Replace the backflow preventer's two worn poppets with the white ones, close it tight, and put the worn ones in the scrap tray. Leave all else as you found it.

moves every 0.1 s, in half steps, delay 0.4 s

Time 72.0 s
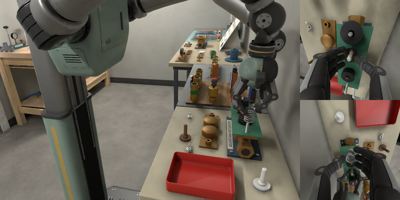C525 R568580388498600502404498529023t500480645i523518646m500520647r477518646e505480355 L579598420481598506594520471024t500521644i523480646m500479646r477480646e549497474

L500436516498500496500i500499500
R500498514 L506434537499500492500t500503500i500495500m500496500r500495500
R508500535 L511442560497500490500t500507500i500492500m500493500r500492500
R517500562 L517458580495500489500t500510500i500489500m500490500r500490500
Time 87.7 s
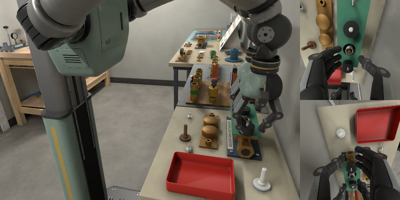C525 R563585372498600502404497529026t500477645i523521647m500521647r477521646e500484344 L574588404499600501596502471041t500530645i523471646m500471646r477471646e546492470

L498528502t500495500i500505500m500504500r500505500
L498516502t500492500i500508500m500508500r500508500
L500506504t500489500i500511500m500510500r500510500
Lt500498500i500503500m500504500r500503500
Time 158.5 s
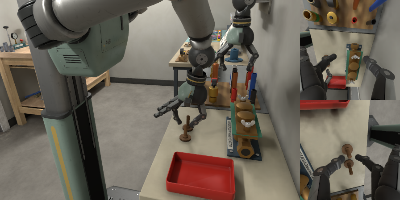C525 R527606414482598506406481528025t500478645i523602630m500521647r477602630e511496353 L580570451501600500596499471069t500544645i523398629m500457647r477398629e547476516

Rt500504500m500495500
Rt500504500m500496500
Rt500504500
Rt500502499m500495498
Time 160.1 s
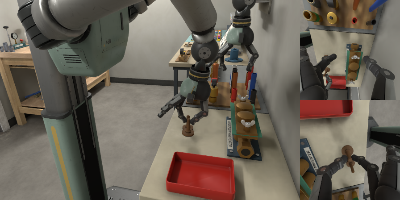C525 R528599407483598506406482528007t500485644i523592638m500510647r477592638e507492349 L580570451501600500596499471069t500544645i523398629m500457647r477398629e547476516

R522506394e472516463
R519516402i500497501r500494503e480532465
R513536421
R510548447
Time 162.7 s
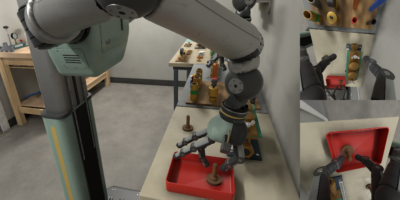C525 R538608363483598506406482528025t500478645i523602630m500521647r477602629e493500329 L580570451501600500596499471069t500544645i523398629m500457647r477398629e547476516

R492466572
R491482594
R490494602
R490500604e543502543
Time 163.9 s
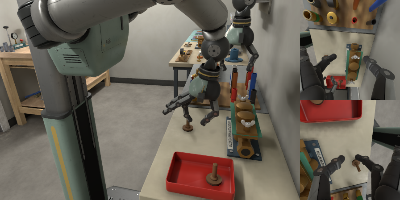C525 R534598408483598506406482528025t500478645i523602629m500521647r477602629e507496346 L580570451501600500596499471069t500544645i523398629m500457647r477398629e547476516

R494500534
R497500512
hold
R496498498
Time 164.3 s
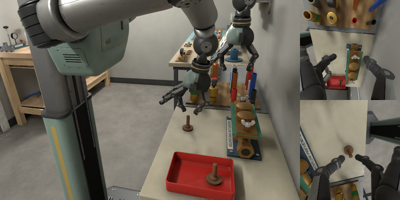C525 R532599427482598506406481529025t500478645i523602629m500521647r477602629e515499360 L580570451501600500596499471069t500544645i523398629m500457647r477398629e547476516

hold
R498498500
hold
hold
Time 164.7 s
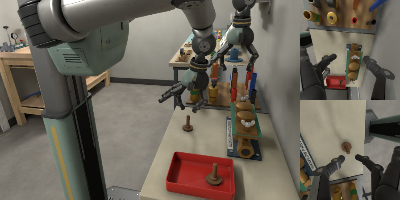C525 R532600430483598506406481529025t500478645i523602629m500521647r477602629e517500363 L580570451501600500596499471069t500544645i523398629m500457647r477398629e547476516

hold
R496500498
hold
R498498498
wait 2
R498514498
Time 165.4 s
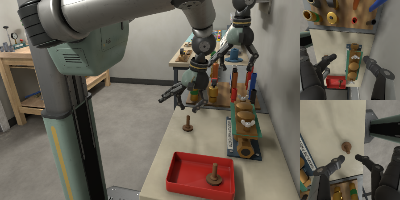C525 R531600430483598507406481529025t500478645i523602629m500521647r477602629e517500363 L580570451501600500596499471069t500544645i523398629m500457647r477398629e547476516

R498528498500500498500
R498532500
R498528500t500501500m500498500
R498520500t500504500m500495500
R498512500m500495500
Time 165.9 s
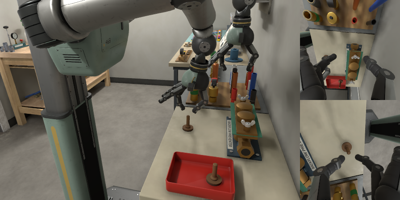C525 R532601430483598507406481529025t500478645i523602629m500521647r477602629e517500363 L580570451501600500596499471069t500544645i523398629m500457647r477398629e547476516

R496506500t500504500m500495500
Rt500504500m500495500
Rt500504500m500495500
Rt500504501m500495500
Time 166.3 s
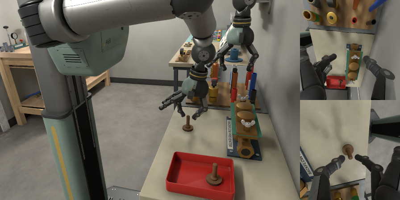C525 R532607430483598507406482529023t500478645i523602629m500519647r477602629e518504364 L580570451501600500596499471069t500544645i523398629m500457647r477398629e547476516

Rt500504501
Rt500505500m500499500
Rt500502499i500499501m500495498r500499501
Rt500504497i500494505m500490495r500497503
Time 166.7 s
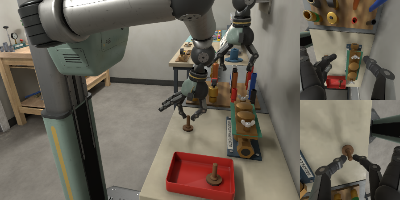C525 R532608430483598507406482529013t500483645i523602629m500514647r477602629e518505364 L580570451501600500596499471069t500544645i523398629m500457647r477398629e547476516

Rr500494505
Rt500506498i500494505m500489496r500494505
R498494498i500494505m500491497r500494505
R498474496i500494505r500494505
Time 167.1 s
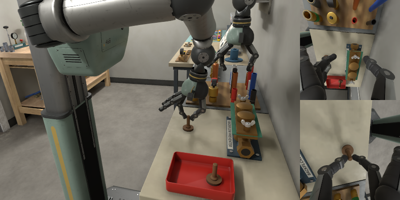C525 R532608430483598507406482529009t500486645i523602629m500513647r477602629e518505364 L580570451501600500596499471069t500544645i523398629m500457647r477398629e547476516

R496454485i500493505r500493505
R489450454i500496503r500493504
R485454420e461464437
R483466401i500499501m500491497r500495503e450466424
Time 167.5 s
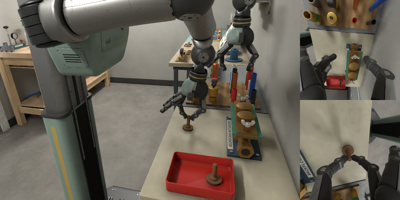C525 R532608430483598507406482529008t500485645i523596635m500510646r477596634e518505364 L580570451501600500596499471069t500544645i523398629m500457647r477398629e547476516

R482478393i500501500r500494503
R482488391
R482492393
R482498393498498502500
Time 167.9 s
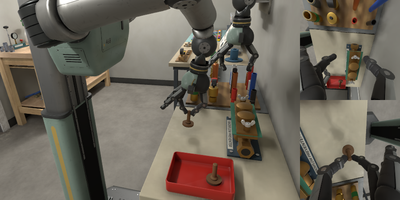C525 R530598420484598507406482529008t500485645i523591639m500511646r477588640e512498354 L580570451501600500596499471069t500544645i523398629m500457647r477398629e547476516

R482504393
R484510395e442502447
R483518399e447506456
R487532422e465516470
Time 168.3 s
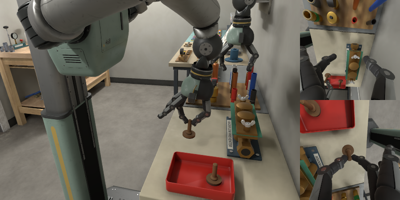C525 R527595397484598507406482529008t500485645i523590639m500511647r477583642e499495337 L580570451501600500596499471069t500544645i523398629m500457647r477398629e547476516

R490546450
R495544475
R498532496t500505498m500493498
R500518502t500502499i500501500m500498499
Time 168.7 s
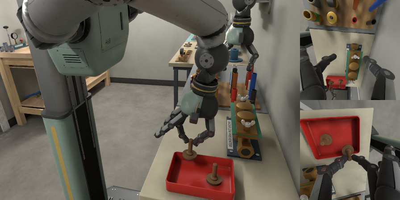C525 R524597374483598507406482528008t500485645i523590639m500511647r477582643e486496324 L580570451501600500596499471069t500544645i523398629m500457647r477398629e547476516

R500506502t500499500m500501500
R498502502
Rt500498500
Rt500498500m500500499
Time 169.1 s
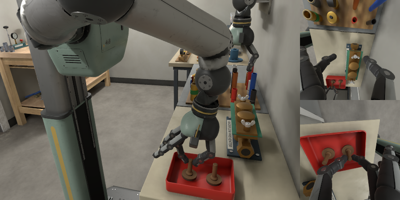C525 R523607367483598507406482528008t500485645i523590639m500511647r477582643e484501322 L580570450501600500596499471069t500544645i523398629m500457647r477398629e547476516

Rt500496500m500503499
Rt500493500i500503498m500508499r500507496
Rt500493500i500508494m500509500r500511493
Rt500496500i500509493r500512492
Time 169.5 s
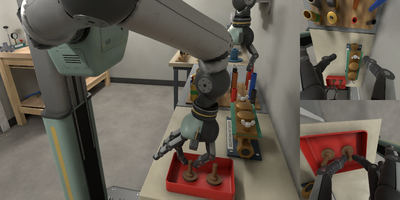C525 R523608367483598506406482528011t500484645i523590639m500512647r477582643e484501322 L580570451501600500596499471069t500544645i523398629m500457647r477398629e547476516

Ri500508493r500510493
R498498504i500506495m500501500r500507495
R500498504r500505497
Rr500504498
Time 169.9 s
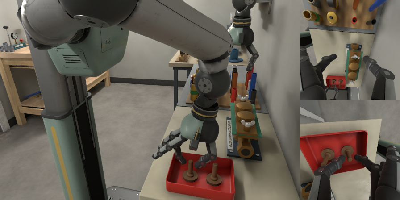C525 R523608367483598506406482528023t500478645i523595636m500519646r477589639e484501322 L580570451501600500596499471069t500544645i523398629m500457647r477398629e547476516

Rr500503498
R498498502r500503497
Rr500502498
R498488502r500504496
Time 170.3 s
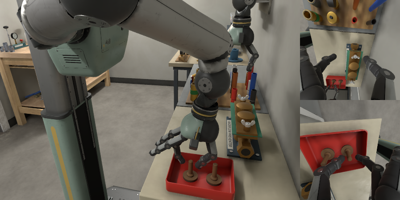C525 R523608367483598506406482528026t500477645i523602630m500521647r477598632e484501322 L580570451501600500596499471069t500544645i523398629m500457647r477398629e547476516

R498468502r500504496
R496450502
R492438503r500504496
R483428506t500497500m500503500r500504496e480462500
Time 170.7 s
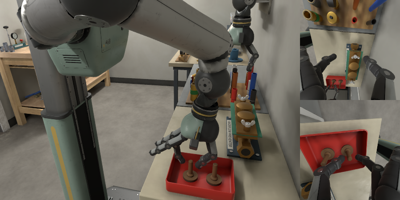C525 R523607367483598506406482528026t500477645i523602630m500521646r477599633e484501322 L580570451501600500596499471069t500544645i523398629m500457647r477398629e547476516

R479418508t500493500m500507500r500504496e474454499
R477414507t500490500m500510500e471442505
R477420509t500488500m500512500e473438511
R481432508t500487500m500512500e474442513
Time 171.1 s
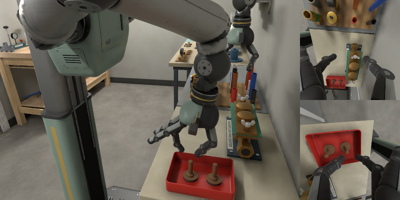C525 R522596368483598506406482528026t500477645i523602630m500521646r477598633e481497321 L580570451501600500596499471069t500544645i523398629m500457647r477398629e547476516

R485448506t500487500m500512500r500504496e481456512
R489468505t500489500m500510500e489476507
hold
R498496502m500503500
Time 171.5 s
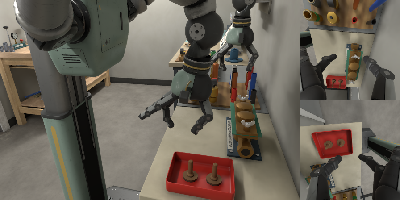C525 R517579369484598506406482528046t500468645i523602630m500532647r477598633e474484322 L580570451501600500596499471069t500544645i523398629m500457647r477398629e547476516

Rr500504496
Rr500506494
hold
hold
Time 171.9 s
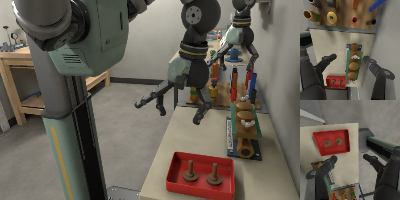C525 R515573369483598506406482528068t500457645i523602630m500542647r477598633e470478323 L580570451501600500596499471069t500544645i523398629m500457647r477398629e547476516

Rr500504496
hold
hold
hold
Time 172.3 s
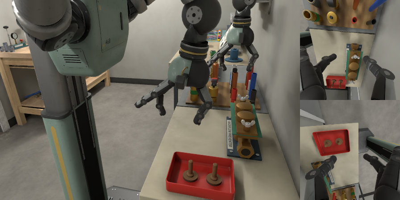C525 R516573369483598506406482528069t500455645i523602630m500543647r477599632e471478323 L580570451501600500596499471069t500544645i523398629m500457647r477398629e547476516

hold
Rr500504496
hold
hold
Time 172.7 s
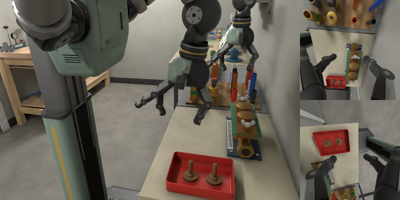C525 R516573369483598506406482528070t500455645i523602630m500543647r477598633e471478323 L580570451501600500596499471069t500544645i523398629m500457647r477398629e547476516

hold
Rr500504496
hold
hold
hold
Rr500504496
hold
hold
hold
Rr500504496
hold
hold
hold
hold
Rr500504496
hold
hold
hold
hold
Rr500504497
hold
hold
Rr500504496
hold
Rr500504497
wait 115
done
